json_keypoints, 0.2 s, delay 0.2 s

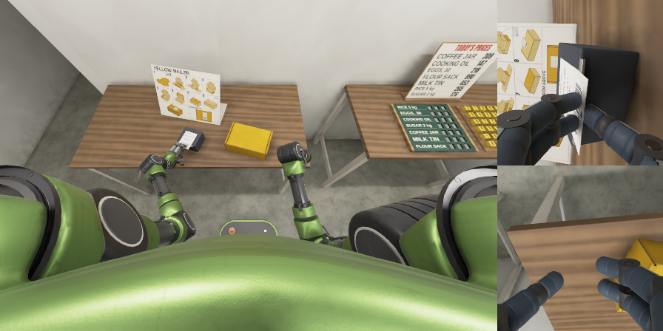R 455 -221 167, 34 0 -94, 0 100 0, 30, tips 0 -24 145, 12 23 146, -12 23 146. L 574 379 81, 89 -31 -34, -32 11 -94, 0, tips 0 9 146, 12 -7 147, -12 -7 147. Base. Head 0 66. Camera 92 1 910, 41 0 -91, 0 -100 0
{"right": {"points": [413.7, -220.5, 279.8, 455.1, -245.5, 167.2, 454.9, -195.9, 167.0], "thumb": [0.0, -24.0, 145.4], "index": [11.5, 22.6, 146.2], "middle": [-11.5, 22.9, 146.3]}, "left": {"points": [467.6, 416.3, 122.1, 570.7, 380.0, 71.6, 577.2, 377.8, 90.4], "thumb": [0.0, 9.1, 145.5], "index": [11.5, -7.0, 146.9], "middle": [-11.5, -7.1, 146.9]}, "base": [0.0, 0.0, 0.000], "head": [0.001, 1.152]}

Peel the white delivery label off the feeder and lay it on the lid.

{"right": {"points": [413.6, -220.7, 279.7, 455.1, -245.7, 167.2, 454.8, -196.0, 167.0], "thumb": [0.0, -24.2, 144.9], "index": [11.5, 23.3, 146.2], "middle": [-11.5, 23.5, 146.4]}, "left": {"points": [478.2, 412.6, 162.0, 577.1, 377.8, 102.7, 585.0, 375.0, 120.9], "thumb": [0.0, -19.1, 127.4], "index": [11.5, 15.3, 133.7], "middle": [-11.5, 15.3, 133.8]}, "base": [-0.2, -0.1, 0.000]}
